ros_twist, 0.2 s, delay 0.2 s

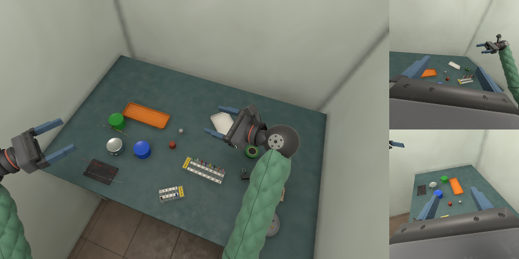R 860 -161 346, 42 83 -38, 91 -37 19, 76. L 722 267 361, 73 -68 -7, -67 -73 13, 110. Camera 484 -157 923, 50 8 -86, 17 -98 1

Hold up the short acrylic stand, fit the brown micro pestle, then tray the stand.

right_twist: {linear: {x: -0.051, y: 0.137, z: -0.193}, angular: {x: -0.36, y: 0.20, z: 0.49}}
right_gripper: {position: 0.076}
left_twist: {linear: {x: 0.000, y: -0.001, z: 0.000}, angular: {x: 0.00, y: 0.00, z: 0.00}}
left_gripper: {position: 0.110}
